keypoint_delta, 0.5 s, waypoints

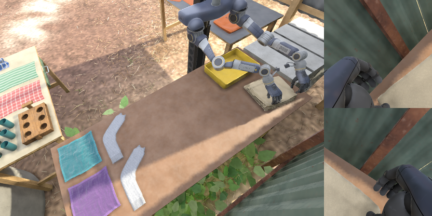R 703 1057 703, 12 99 -10, 51 -15 -85, 39, tips 15 20 124, 22 74 125, 4 74 125, -12 75 122, -27 76 110. L 887 1056 780, 0 99 -15, -25 15 96, 39, tips 15 -20 124, 21 -74 125, 4 -74 125, -13 -75 122, -28 -76 109. Base. Camera 1959, -8 84 54, 100 9 0

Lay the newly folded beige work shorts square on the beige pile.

R449476599480491546488513539t500500500i500500500m500500500r500500500l500500500 L423476589478491546479514536t500500500i500500500m500500500r500500500l500500500 B500500500
